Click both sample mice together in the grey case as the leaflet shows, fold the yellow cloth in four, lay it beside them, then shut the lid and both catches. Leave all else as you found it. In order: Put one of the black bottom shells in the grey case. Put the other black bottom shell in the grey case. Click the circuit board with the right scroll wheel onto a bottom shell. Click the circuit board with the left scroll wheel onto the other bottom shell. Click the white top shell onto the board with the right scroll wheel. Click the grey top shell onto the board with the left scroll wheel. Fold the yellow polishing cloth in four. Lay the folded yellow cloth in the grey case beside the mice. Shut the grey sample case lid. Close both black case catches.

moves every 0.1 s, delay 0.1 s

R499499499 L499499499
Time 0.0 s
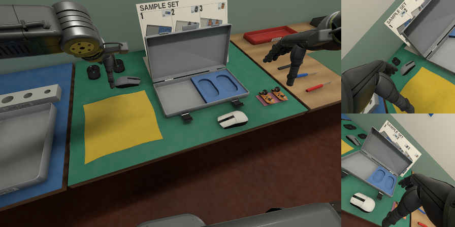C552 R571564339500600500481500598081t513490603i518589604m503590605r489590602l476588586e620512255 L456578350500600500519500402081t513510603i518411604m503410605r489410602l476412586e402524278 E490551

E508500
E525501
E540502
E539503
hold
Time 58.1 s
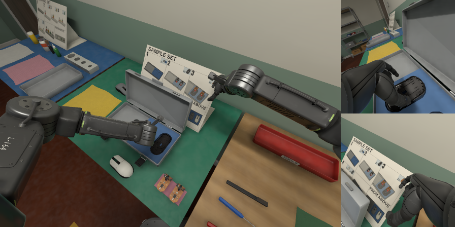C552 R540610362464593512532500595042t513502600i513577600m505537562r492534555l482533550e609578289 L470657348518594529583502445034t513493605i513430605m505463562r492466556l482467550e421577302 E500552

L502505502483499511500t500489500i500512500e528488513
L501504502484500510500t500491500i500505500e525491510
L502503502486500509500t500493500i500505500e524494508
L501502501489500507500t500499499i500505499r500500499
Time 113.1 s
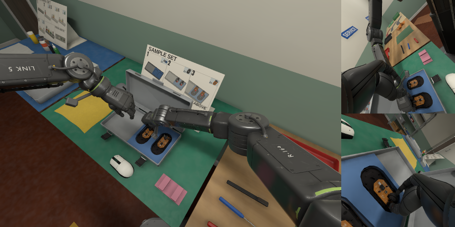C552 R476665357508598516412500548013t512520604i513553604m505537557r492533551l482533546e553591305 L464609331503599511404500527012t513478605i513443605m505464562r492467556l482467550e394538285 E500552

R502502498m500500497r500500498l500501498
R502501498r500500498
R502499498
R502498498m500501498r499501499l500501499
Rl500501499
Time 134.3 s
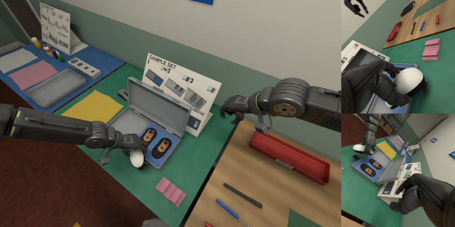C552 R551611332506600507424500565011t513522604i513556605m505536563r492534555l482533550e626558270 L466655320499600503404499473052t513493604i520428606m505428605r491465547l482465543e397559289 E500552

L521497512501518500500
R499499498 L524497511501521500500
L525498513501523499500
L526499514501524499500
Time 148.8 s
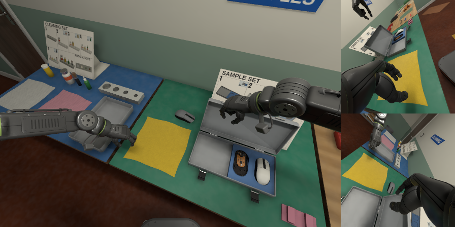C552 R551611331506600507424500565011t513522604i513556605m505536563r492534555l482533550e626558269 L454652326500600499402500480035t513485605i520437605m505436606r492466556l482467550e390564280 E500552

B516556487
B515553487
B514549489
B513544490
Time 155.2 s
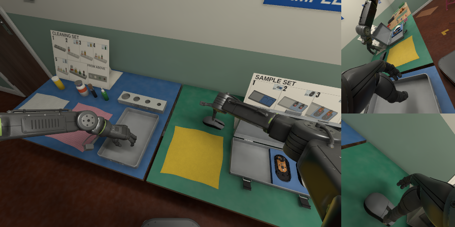C552 R558661379500600500540500592075t513496605i520583606m505583605r492534556l482533550e589589298 L454652326500600499402500480035t513485605i520437605m505436606r492466556l482467550e390564281 E500552

R501528494e488510500
R500534495
R501534495
R501528497
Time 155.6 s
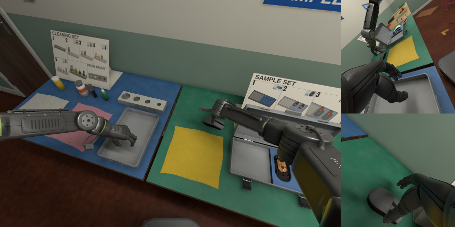C552 R559671378500600500540500592075t513495605i520583606m505583605r492534556l482533550e585592298 L454652326500600499402500480035t513485605i520437605m505436606r492466556l482467550e390564281 E500552

R501520497
R500513498
R500507498
hold
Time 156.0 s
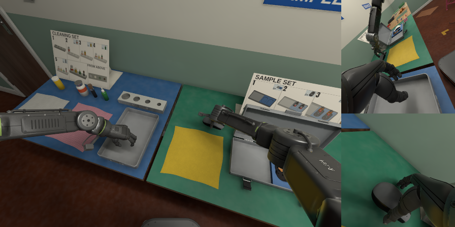C552 R559678377500600500540500592075t513495605i520583606m505583605r492534556l482533550e581596297 L454652326500600499402500480035t513485605i520437605m505436606r492466556l482467550e390564281 E500552

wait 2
Rt500501500i500498500m500498500
Rt500503500i500496500m500496500
Rm500495500
Rt500503500i500497500m500495500
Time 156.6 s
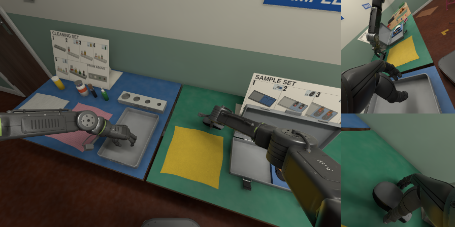C552 R559679377500600500540500592072t513497605i520581606m505582605r492534556l482533550e580596297 L454652326500600499402500480035t513485605i520437605m505436606r492466556l482467550e390564281 E500552

Ri500497500m500495500
Rt500502500i500497500m500495500
Rt500502500i500497500m500495500
Ri500497500m500495500
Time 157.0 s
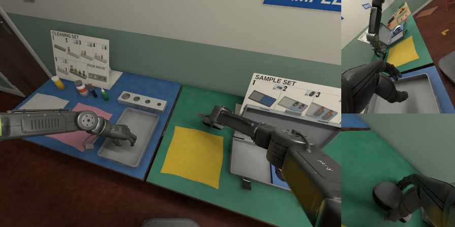C552 R559679377500600500540500592064t513500605i520577606m505576605r492534556l482533550e580596297 L454652326500600499402500480035t513485605i520437605m505436606r492466556l482467550e390564281 E500552

Rt500502500i500497500m500495500
Ri500497500m500495500
Ri500497500m500495500
Rt500502500i500496500m501500500
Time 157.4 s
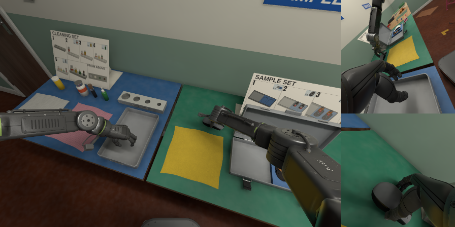C552 R559679377500600500540500592057t513502605i520574606m505570606r492534556l482533550e580596297 L454652326500600499402500480035t513485605i520437605m505436606r492466556l482467550e390564281 E500552

Rt500497500
Ri500496500
Ri500496500
Rt500497500i500496500
Ri500495500
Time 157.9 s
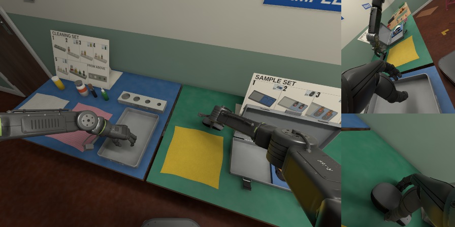C552 R559679377500600500540500592058t513499605i520569606m506570606r492534556l482533550e580596297 L454652326500600499402500480035t513485605i520437605m505436606r492466556l482467550e390564281 E500552

Ri500495500
Rt500498500i500495500
Rt500502500i500498499m499498499
Rt500508501i500497499m499496499r500500498l500500499
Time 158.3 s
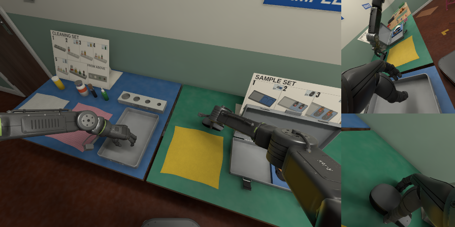C552 R559679377500600500540500592059t513496605i520564606m506570606r492534556l482533550e580596297 L454652326500600499402500480035t513485605i520437605m505436606r492466556l482467550e390564281 E500552

Rt500515502i499496499m499493499l501500498
Ri499494499r500500497
Rt501512501i499492499m500496499l501500498
R501499499i499491499r500500498l501500498
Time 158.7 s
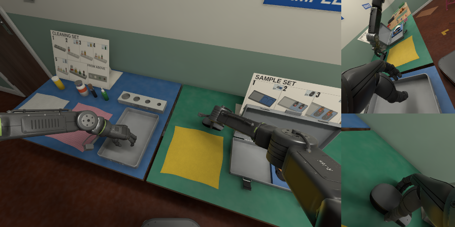C552 R559679377500600500540500592053t512499606i520565605m505565605r492534553l482533548e580596297 L454652326500600499402500480035t513485605i520437605m505436606r492466556l482467550e390564281 E500552

R501497499r500500498
R501495499t501512501m500497500r500500498l500500498
R500490499r500500498l500500498
R500485499
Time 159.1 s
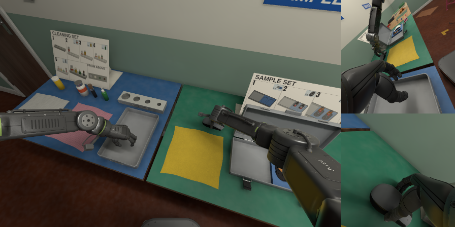C552 R559678377500600500540500592053t512499605i520565605m505565605r492534551l483533546e581596297 L454652326500600499402500480035t513485605i520437605m505436606r492466556l482467550e390564281 E500552

R500479499i499491499r500500498l500500498
R500475499
R500474499
R501477499m500497499r500501498l500501499
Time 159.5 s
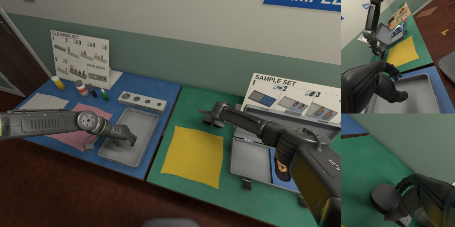C552 R559671377500600500540500592053t512499605i520565606m505564605r492534549l482533544e585594297 L454652326500600499402500480035t513485605i520437605m505436606r492466556l482467550e390564281 E500552

R500485499
hold
R500497499
hold
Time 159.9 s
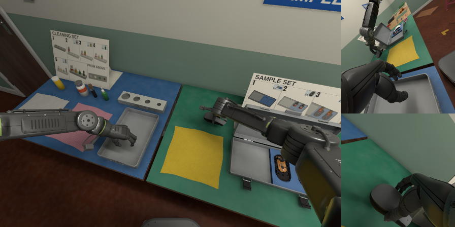C552 R559666377500600500540500592053t512499605i520564606m505564605r492534548l482534543e588592297 L454652326500600499402500480035t513485605i520437605m505436606r492466556l482467550e390564281 E500552

Rt502513500r499501499l500501499
R500498498500499500500
R498490496500496500500e506493502
R494480492500492500500
R491468487500487500500
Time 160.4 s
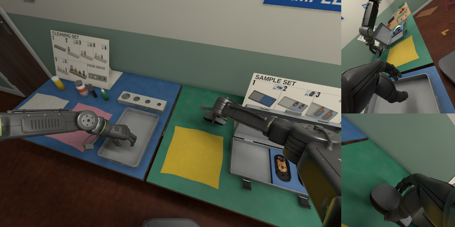C552 R558664377500600500537500593053t513499605i520565606m505564605r491535547l482535543e589591297 L454652326500600499402500480035t513485605i520437605m505436606r492466556l482467550e390564281 E500552

R487461481500483499500
R486459472500480499500
R485463463499479499500
R489476453499478500500e533483480
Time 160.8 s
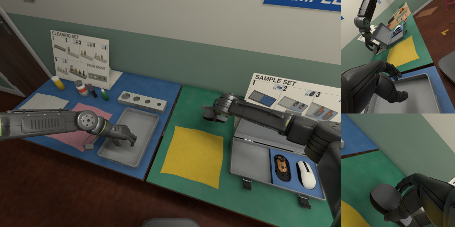C552 R554652370501600501518499598053t513499605i520565606m505564605r491535547l482535543e598585294 L454652326500600499402500480035t513485605i520437605m505436606r492466556l482467550e390564281 E500552

R495491447499477500500e533486475
R511501448499477500500
R526505452499477500500
R540505460499478500500t500512501i500491498r500501500
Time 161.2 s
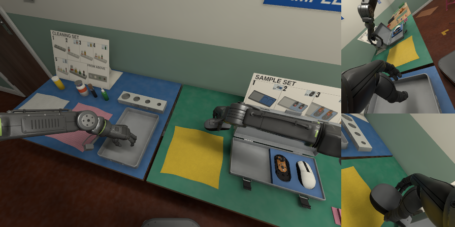C552 R554648353502600501491499600053t513499605i520565606m505564605r491535547l482535543e610580286 L455652326500600499402500480035t513485605i520437605m505436606r492466556l482467550e390564281 E500552

R548503467499478500500
R554500474499477499500
R556498479499477499500
R557497482500477499500
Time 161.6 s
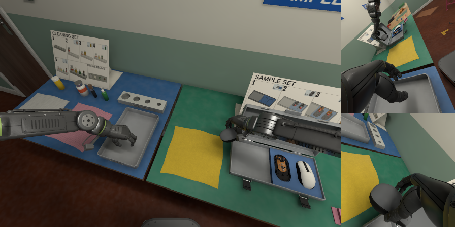C552 R571649343503600501465501594053t512499605i520564605m505564604r491536547l482535543e622572273 L454652326500600499402500480035t513485605i520437605m505436606r492466556l482467550e390564281 E500552

R558496484500478500500
R558496486500479500500
R558496487501479500500
R557496486501479499500
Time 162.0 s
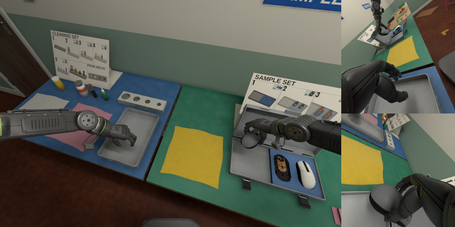C552 R591649338504600501442502581053t512499605i521564605m505564604r491536547l482535543e628564264 L454652326500600499402500480035t513485605i520437605m505436606r492466556l482467550e390564281 E500552

R556497485501478500500
R554499482501477500500t502513501i499492499
R552504479502477500500
R547512473502477500500
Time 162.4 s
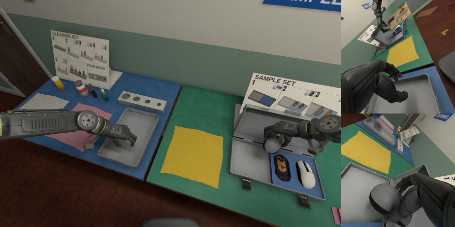C552 R611648333504600503423501563053t512499605i520564605m505564604r491536547l482535543e630563258 L454652326500600499402500480035t513485605i520437605m505436606r492466556l482467550e390564281 E500552

R540520468501478500500t502514501i499490499m500496499
R527526466501479499500
R515528468501481499500
R505526474500485499500
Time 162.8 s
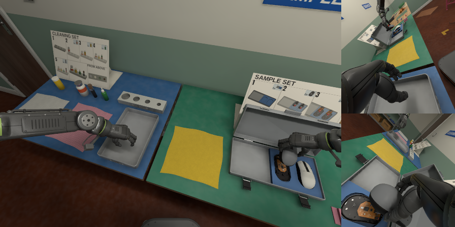C552 R624655323502600505409500541053t513499605i520564606m505564604r491536547l482535543e630566258 L454652326500600499402500480035t513485605i520437605m505436606r492466556l482467550e390564281 E500552

R500521480500489499500e497507506
R498512488
R498505494
R499500497500499500500
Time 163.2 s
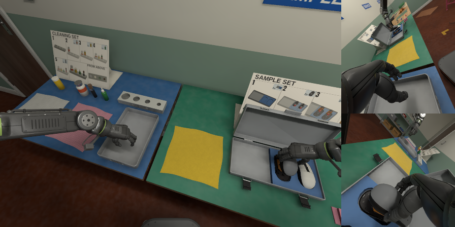C552 R625662317502600506405500530053t513499605i521564606m505564604r491536547l482535543e629568259 L454652326500600499402500480035t513485605i520437605m505436606r492466556l482467550e390564281 E500552

hold
hold
R499505498
R499511496
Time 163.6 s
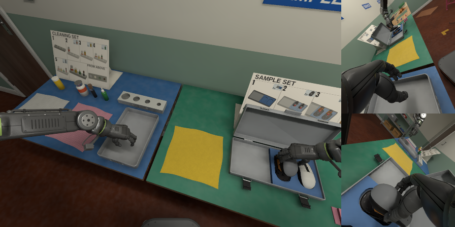C552 R625662317502600506404500529053t513499605i521564606m505564604r491536547l482535543e629568259 L454652326500600499402500480035t513485605i520437605m505436606r492466556l482467550e390564281 E500552

R499517495500499499500
R499519496
R498518497
R499514498500500500500e495515503
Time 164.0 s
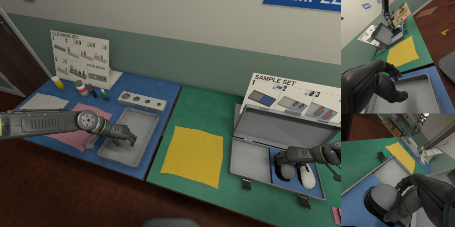C552 R625668316503600506404501528053t513499605i521564606m505564604r491536547l482535543e627572260 L454652326500600499402500480035t513485605i520437605m505436606r492466556l482467550e390564281 E500552

R499511498e496515502
R500508498e496511500
R499505499e497508501
R499503499e498506500
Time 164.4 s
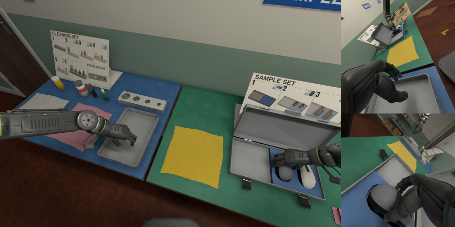C552 R624672315502600506404501528053t513499605i521564606m505564604r491536547l482535543e626576261 L454651326500600499402500480035t513485605i520437605m505436606r492466556l482467550e390564281 E500552

R499502498
R498501496
R497500494499499500500
R497500494498498500500
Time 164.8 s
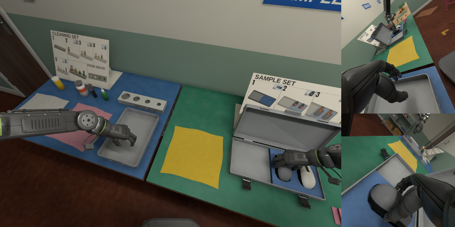C552 R624673315502600506404501528053t513498605i520564606m505564604r491536547l482535543e626577261 L454652326500600499402500480035t513485605i520437605m505436606r492466556l482467550e390564281 E500552

R497501496497497501500
R498502498495498501500
R498502499494499502500
R499502500494501502500
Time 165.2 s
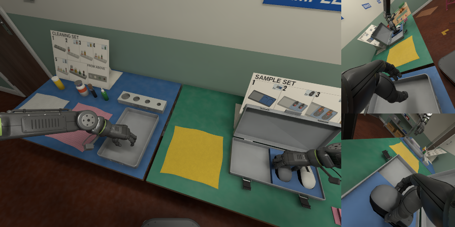C552 R624674314502600502403501526053t511498605i520563606m505564604r491536547l482535543e625578261 L454652326500600499402500480035t513485605i520437605m505436606r492466556l482467550e390564281 E500552

R500501499495503502500
R501501499496504501500
R502501499497505501500t505515501e496507501
R502500498498505500500
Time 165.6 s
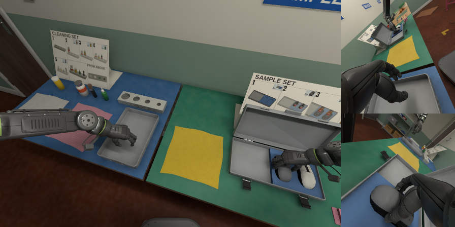C552 R624675314500600496404501528053t511498605i520563606m505564604r491536547l482535543e623580264 L454652326500600499402500480035t513485605i520437605m505436606r492466556l482467550e390564281 E500552

R502500498499506500500
R501500498499505500500
R501500498
R500501498500501500500
